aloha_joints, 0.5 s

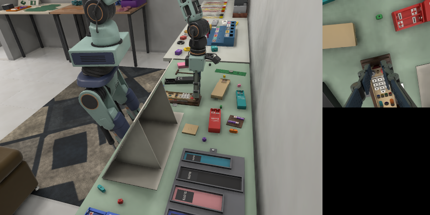R joints 8 43 -12 112 19 26 -25, 458 -133 52, 0 0 -100, -15 -99 0, 26. Torso joints 417. Base. Camera 430 -1047 588, -13 82 -56, 99 11 -6
[0.133, 0.751, -0.207, 1.963, 0.334, 0.459, -0.433, 0.19, 0.417, 0.000, 0.000, 0.000]

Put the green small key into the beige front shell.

[0.150, 0.715, -0.193, 1.920, 0.250, 0.531, -0.539, 0.19, 0.417, 0.000, 0.000, 0.000]
